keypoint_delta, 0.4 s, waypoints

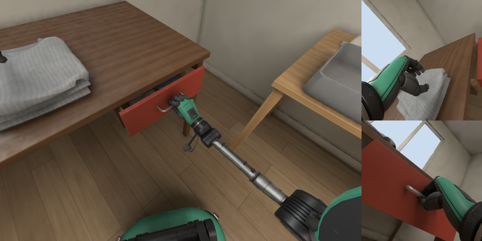R -19 490 419, -62 40 67, -28 -91 29, 0, tips 14 43 123, 20 51 125, 3 46 123, -12 46 120, -28 54 109. L -355 199 242, 7 85 52, -13 53 -84, 35, tips 15 -22 125, 21 -72 125, 4 -72 125, -12 -73 121, -28 -74 109. Base. Head -12 42. Camera 1184, 4 83 56, 100 -5 0

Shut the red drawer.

R497497501503501502503501502t505530484i500483492m501495497r500500500l500500500 L499500499500503497502498504t500501500i500499500m501500501r500500500l500500500 B500500500
